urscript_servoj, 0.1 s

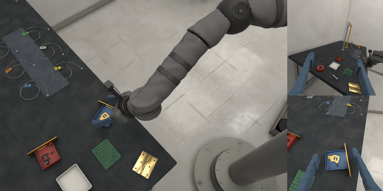R joints 89 -6 -128 51 -131 64 78, 766 -7 52, 63 -18 -75, -28 -96 0, 100. L joints 36 99 -67 137 119 42 118, 506 362 273, 97 -24 -7, -24 -97 -1, 124. Camera 582 325 799, 6 -48 -87, -99 -12 0
servoj([1.5502, -0.1133, -2.2265, 0.8896, -2.2861, 1.1086, 1.3563]) # right
rq_move(50) # right
servoj([0.6341, 1.7236, -1.1767, 2.3940, 2.0705, 0.7361, 2.0673]) # left
rq_move(0) # left

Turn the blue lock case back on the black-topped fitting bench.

servoj([1.5378, -0.1352, -2.2337, 0.8570, -2.2870, 1.1349, 1.3692]) # right
servoj([0.6344, 1.7238, -1.1771, 2.3932, 2.0680, 0.7347, 2.0706]) # left
